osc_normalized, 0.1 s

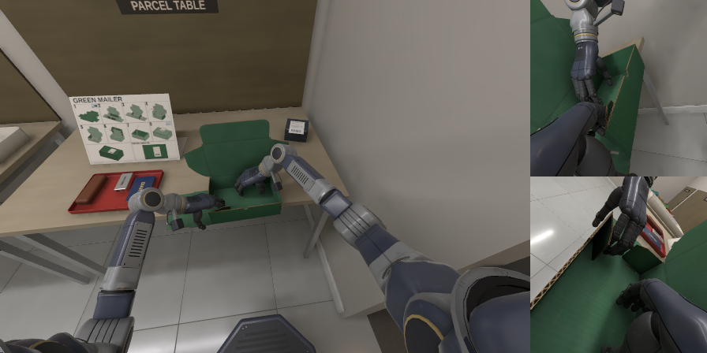R 591 -7 838, 12 0 -99, 6 100 1, 65, tips 14 10 124, 21 88 125, 4 91 125, -12 92 122, -27 93 107. L 481 138 844, -5 -17 -98, -58 81 -11, 70, tips 15 -4 124, 21 -89 125, 4 -90 125, -12 -90 121, -28 -91 109. Base. Head -6 47. Camera 110 -8 1449, 68 -8 -73, -11 -99 0

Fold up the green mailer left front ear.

[0.000, 0.000, 0.000, 0.000, 0.000, 0.000, -0.50, 0.000, 0.000, 0.000, 0.000, 0.000, 0.000, 0.000, 0.000, 0.000, 0.000, 0.000, 0.000, 0.000, 0.000, 0.000, -0.004, -0.005, 0.001, 0.000, 0.000, 0.000, -0.49, 0.000, 0.000, 0.000, 0.000, 0.000, 0.000, 0.000, 0.000, 0.000, 0.000, 0.000, 0.000, 0.000, 0.000, 0.000, 0.000, 0.000, 0.000, 0.000, 0.000]
